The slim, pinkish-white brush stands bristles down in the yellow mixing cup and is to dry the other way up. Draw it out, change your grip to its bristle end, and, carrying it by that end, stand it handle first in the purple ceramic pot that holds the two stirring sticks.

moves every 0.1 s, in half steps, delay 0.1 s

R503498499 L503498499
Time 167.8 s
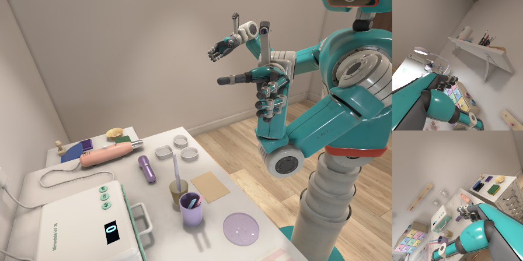C532 R518537433480501402410540518064t510492581i514569582m503570583r492570580l481569568e581566467 L513526315412495453453503588064t510508581i514431582m503430583r492430580l481431568e544580351

Lm500501500
L503500499i499500500m500513499r500507501l500501501
Lt500500499i497500499m500529490r500528496l501516505
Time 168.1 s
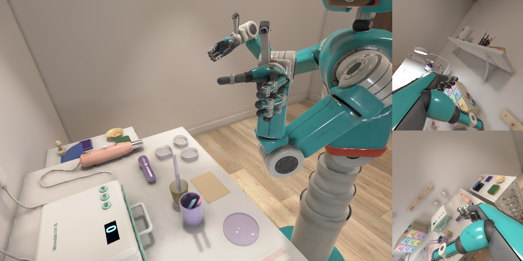C532 R518537433480501402410540518064t510492581i514569582m503570583r492570580l481569568e581566467 L513525315412495453453503588064t510508581i514431582m503431583r492430580l481431568e544580351

Li496500498m501537475r501542478l504536497
Lt500500498i497500498m501527471r502534465l505541479
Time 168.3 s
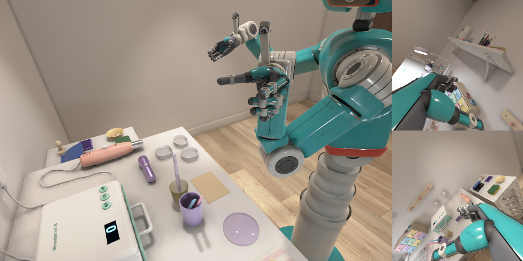C532 R518537433480501402410540518064t510492581i514569582m503570583r492570580l481569568e581566467 L513526316412495453453503588052t510507581i511432582m503459573r492457576l483448572e544580351

Lr501516469l503527470
Ll501508476
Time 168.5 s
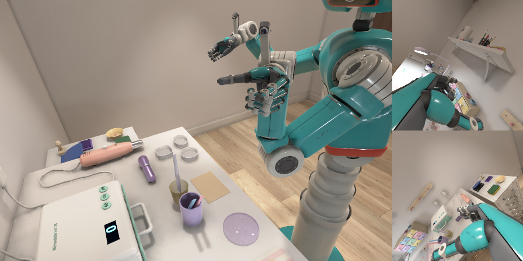C532 R518537433480501402410540518064t510492581i514569582m503570583r492570580l481569568e581566467 L513526316412495453453503588046t510507580i510432581m504470554r493474550l486475552e544580351

Lm501501495
Ll501500497
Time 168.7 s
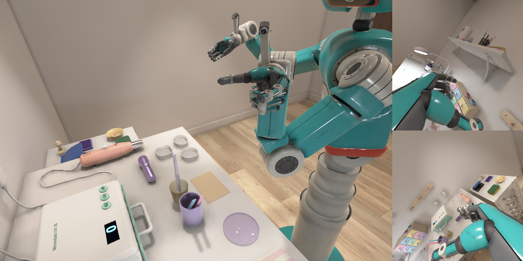C532 R518537433480501402410540518064t510492581i514569582m503570583r492570580l481569568e581566467 L513526316412495453453503588047t510507579i510431580m504471552r493473545l486475543e544580351

Rm500499500 Lr500500499l501500499
Ri499500500m500487499r500493501l500499501 Lm500500499l500500499
Rt500500499i497500499m500471490r500472496l501484505 Ll500500499
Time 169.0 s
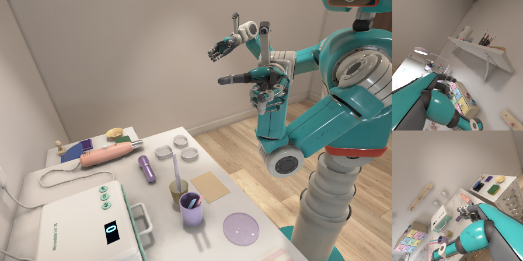C532 R518537433480501402410540518064t510492581i514569582m503569583r492570580l481569568e581566467 L513526316412495453453503588047t510507579i510431580m504471550r493473545l486475541e544580351

Ri496500498m501463475r501460481l504464497 Ll500500499
Rt500500498i497500498m501473471r502466465l505459479 Ll500500499
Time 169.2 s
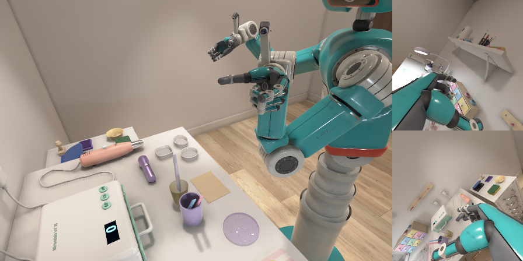C532 R518537433480501402410540518060t510493581i513569582m502556581r492560581l482565570e581566467 L513526316412495453453503588047t510507579i510431580m504471549r493473544l486475541e544580351

Rr502483468l503473470
Rr501496481l501492475
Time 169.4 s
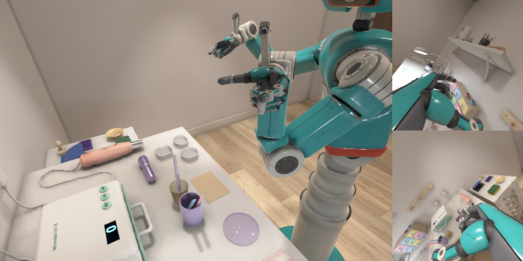C532 R518537433480501402410540518048t510493580i510568582m503532561r493530563l485534565e581566467 L513526316412495453453503588047t510507579i510431580m504471549r493473544l486475540e544580351

Rm501499495r500500494l500500490 Ll500500499
hold
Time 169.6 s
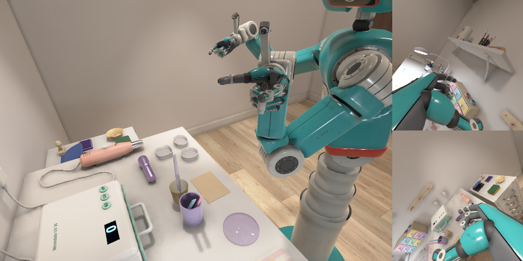C532 R518537433480501402410540518047t510493579i510569580m503529552r494526545l486525542e581566467 L513526316412495453453503588047t510507579i510431580m504471549r493473544l486475540e544580351

Rl500500498 Le498500515
Rm500500499l500501498 Le497498537
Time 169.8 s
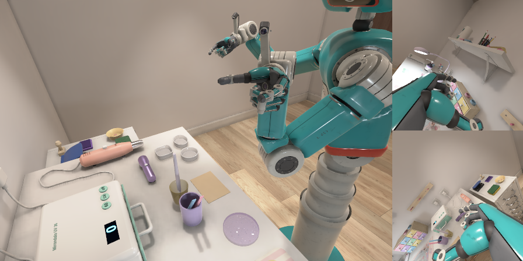C532 R518537433480501402410540518047t510493579i510569580m504529550r493526544l486525542e581566467 L513526315412495453453503588047t510507579i510431580m504471549r493473544l486475539e544580352

R503500499 Le498494552
Le498490555
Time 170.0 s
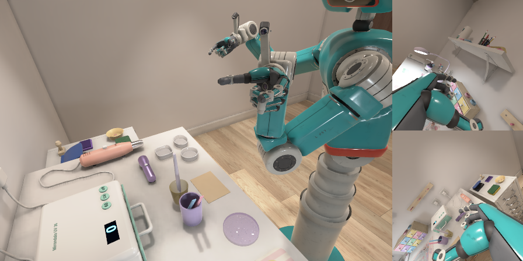C532 R518537433480501402410540518047t510493579i510569580m504529549r493526544l486526540e581566467 L513526315412495453453503588047t510507579i510431580m504471549r493473544l485475539e544580357

L498502503497502501500t500495498i500508495
L488510509494506503500t500488493i500511493
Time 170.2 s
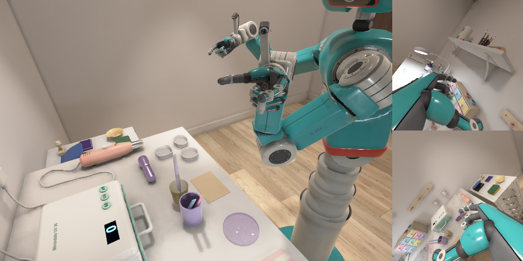C532 R518537433480500402410540518047t510493579i510569580m504529549r493526544l486526540e581566467 L513526316412495453453503588046t510507579i510431580m504471549r493473544l485475539e544579361

L476520518488510505500i500511493e530532476
L467528525484514504500t500491494i501509496e542542455
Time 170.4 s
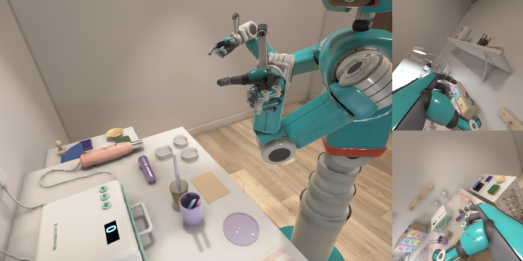C532 R518537433480500402410540518047t510493579i510569580m504529549r493526544l486526540e581566467 L511527317411492456455505589034t510499576i510441575m504471549r493473544l485475539e547583359

L465538528481518505500t500490498i500509499e549540455
L464544530482522508500t500494499i500505500
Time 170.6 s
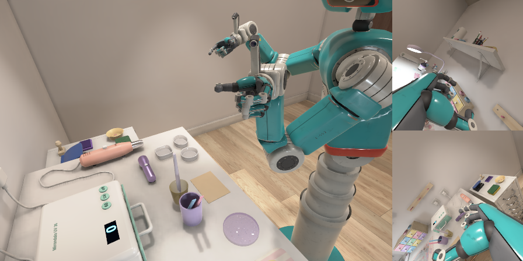C532 R518537433480501402410540518047t510493579i510569580m504529549r493526544l486526540e581566467 L508529320409489460459509591028t510495573i510444573m504471549r493473544l485475539e550585356

L465546528482522508500i500505500
L466548527482524508500i500504500
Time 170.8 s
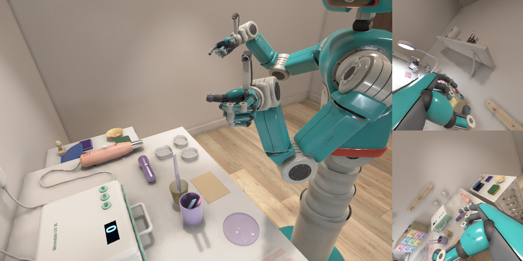C532 R518537433480501402410540518047t510493579i510569580m504529549r493526544l486526540e581566467 L502535324406482470467516593020t510490572i510449573m504471549r493473544l485475539e558591352

L469550521482524508500t500499500
L475550515482524508500i500502500
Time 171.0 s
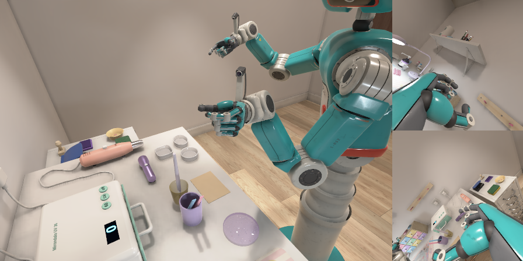C532 R518537433480501402410540518047t510493579i510569580m504529549r493526544l486526540e581566467 L498541327405478480475522594018t510489572i511452573m504471549r493473544l485475539e563593350

L478546510482524508500t500498500
L480544507483526509500t501492498i501507497m500500499r500500499
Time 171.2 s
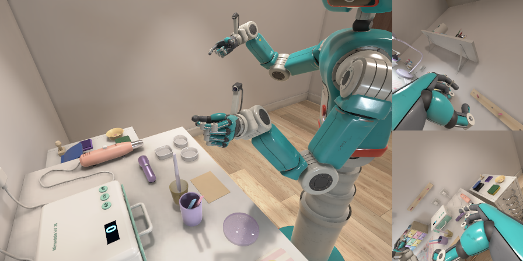C532 R518537433480501402410540518047t510493579i510569580m504529549r493526544l486526540e581566467 L496545329404475487481526595017t510489572i511453573m504471549r493473544l485475539e566594348

L482544503484528507500t501497500i500499500m500500499
L483540497485528503500i500499500m499500500
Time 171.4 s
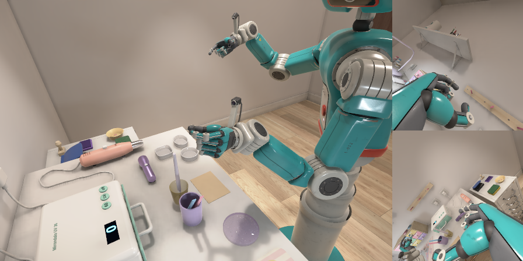C532 R518537433480501402410540518047t510493579i510569580m504529549r493526544l486526540e581566467 L493551330404471501491534594011t511485571i511456572m504471549r493473544l485475539e571594344

L486536492486528501500m500500501
L488532489488528500500
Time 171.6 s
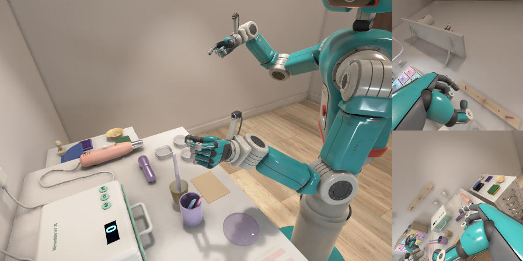C532 R518537433480501402410540518047t510493579i510569580m504529549r493526544l486526540e581566467 L491555330405471513501539592012t511485572i511454572m504471549r493474543l485475539e573594339

L487530486490528497500
L487526486491528492500
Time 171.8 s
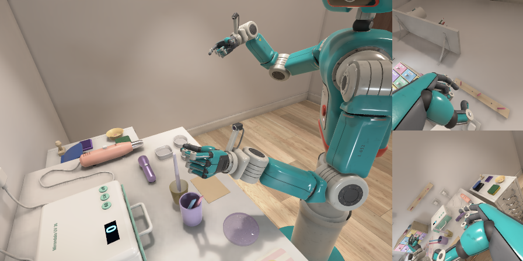C532 R518537433480501402410540518047t510493579i510569580m504529549r493526544l486526540e581566467 L490559329407472524511543590013t511485572i511454572m504471549r493474543l485475539e574592333

L488522484493526489500
L487518483494526487500
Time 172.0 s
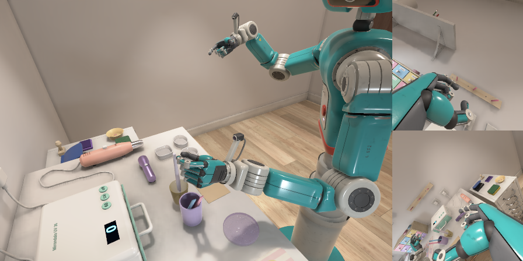C532 R518537433480501402410540518047t510493579i510569580m504529549r493526544l486526540e581566467 L489561328409475532519545587013t511485572i511454572m504471549r493474543l485475539e574591330

L487514483495526485500
L487512486495526481500
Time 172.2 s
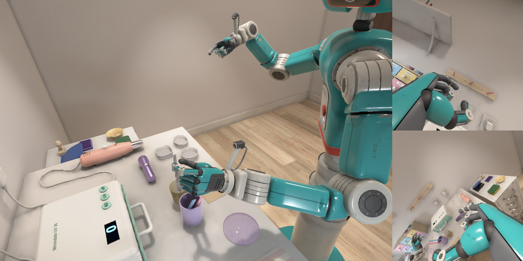C532 R518537433480501402410540518047t510493579i510569580m504529549r493526544l486526540e581566467 L487564327411481542529546584013t511485572i511454572m504471549r493474543l485475539e574588324

L488510489495524476500
L489508491496522475500
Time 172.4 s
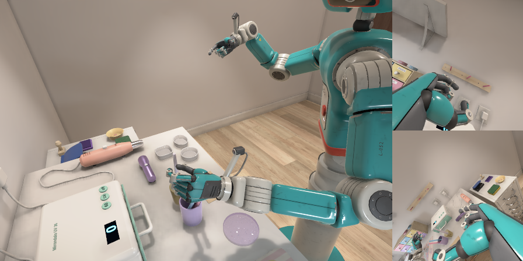C532 R518537433480501402410540518047t510493579i510569580m504529549r493526544l486526540e581566467 L485565325415488551540546579013t511485572i511454572m504471549r493474543l485475539e574583318

L491506495496520475500
L493504500495520472500e490484490
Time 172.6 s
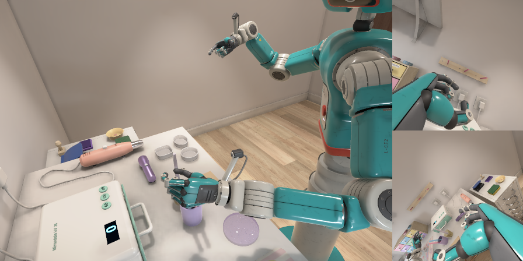C532 R518537433480501402410540518047t510493579i510569580m504529549r493526544l486526540e581566467 L484567324418496558551542575013t511485572i511454572m504471549r493474543l485475539e574580314

L497502505495520469500e487516518
L499502509496518467500
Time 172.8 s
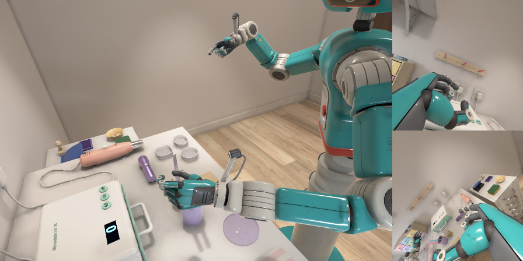C532 R518537433480501402410540518047t510493579i510569580m504529549r493526544l486526540e581566467 L483568325425508566563536568013t511485572i511454572m504471549r493474543l485475539e573579314

L503506515495514465500
L506506522494514466500
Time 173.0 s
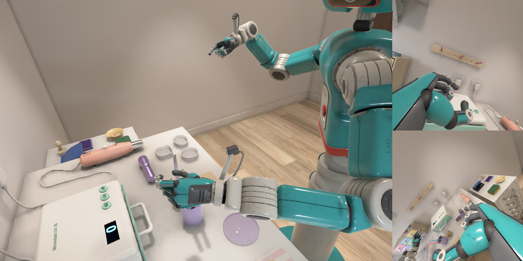C532 R518537433480501402410540518047t510493579i510569580m504529549r493526544l486526540e581566467 L483569326431518570572529564013t511485572i511454572m504471549r493474543l485475539e571580316

L510508527494514466500
L516510532492512465500
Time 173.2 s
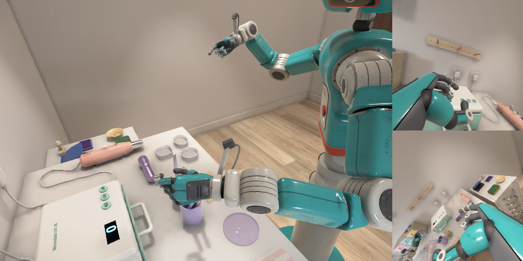C532 R518537433480501402410540518047t510493579i510569580m504529549r493526544l486526540e581566467 L483570328437528573578521559013t511485572i511454572m504471549r493474543l485475539e571579315

L520510537491512467500
L521512540491510472500
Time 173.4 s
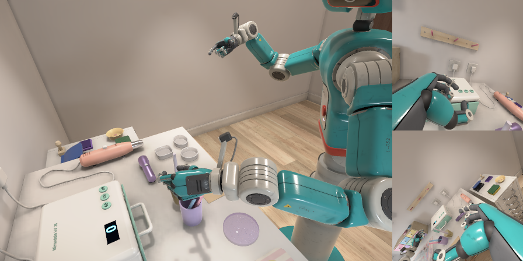C532 R518537433480501402410540518047t510493579i510569580m504529549r493526544l486526540e581566467 L484571331443536574581514556013t511485572i511454572m504471549r493474543l485475539e570579314

L519510534492508477500
L517508526496506484500
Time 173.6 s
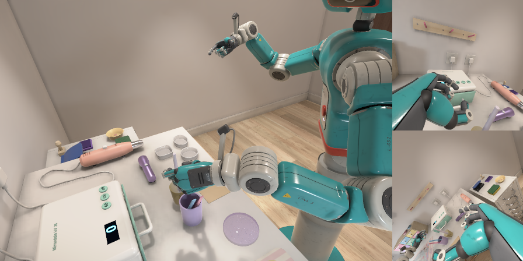C532 R518537433480501402410540518047t510493579i510569580m504529549r493526544l486526540e581566467 L487573335450544575585507553013t511485572i511454572m504471549r493474543l485475539e570577313

L513506517497504489500
hold
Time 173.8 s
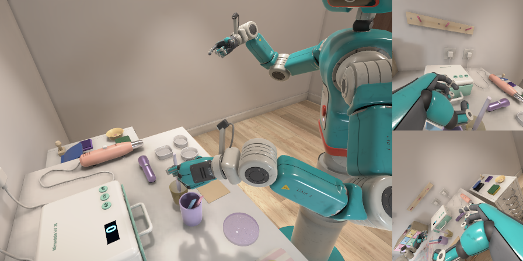C532 R518537433480501402410540518047t510493579i510569580m504529549r493526544l486526540e581566467 L489574339455549575586501551013t511485572i511454572m504471549r493474543l485475539e570577313

hold
hold
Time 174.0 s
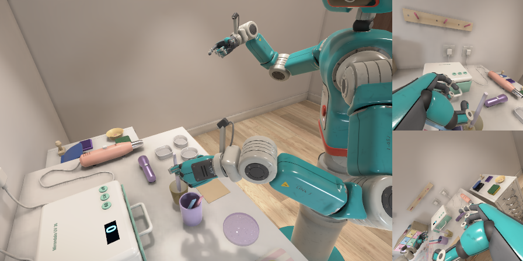C532 R518537433480501402410540518047t510493579i510569580m504529549r493526544l486526540e581566467 L489574339456550575586500550013t511485572i511454572m504471549r493474543l485475539e570577313

hold
L503498502
L505496503
hold
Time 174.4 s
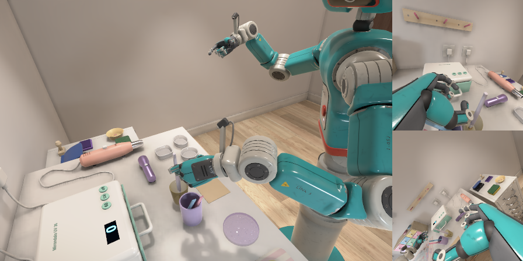C532 R518537433480501402410540518047t510493579i510569580m504529549r493526544l486526540e581566467 L489574339456550575587500550013t511485572i511454572m504471549r493474543l485475539e570577313

hold
hold
L493510519
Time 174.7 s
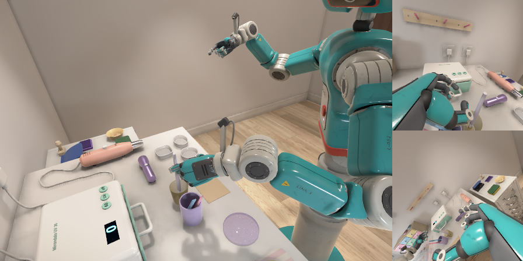C532 R518537433480501402410540518047t510493579i510569580m504529549r493526544l486526540e581566467 L489574339456550575586500550013t511485572i511454572m504471549r493474543l485475539e570577313

L483522537
L477526547
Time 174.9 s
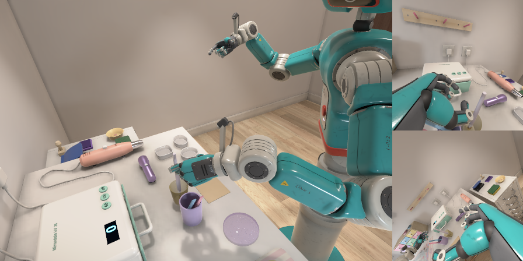C532 R518537433480501402410540518047t510493579i510569580m504529549r493526544l486526540e581566467 L488576342456550575587501550013t511485572i511454572m504471549r493474543l485475539e568578315

L477526547
L483520537
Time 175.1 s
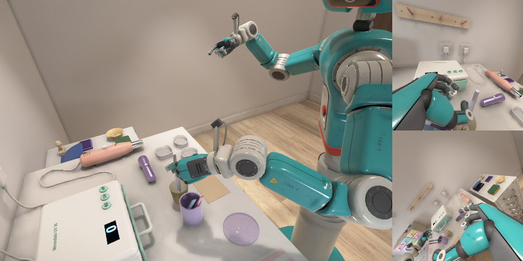C532 R518537433480501402410540518047t510493579i510569580m504529549r493526544l486526540e581566467 L486578346456550575586500550013t511485572i511454572m504471549r493474543l485475539e566579316

L491512523
L498506511
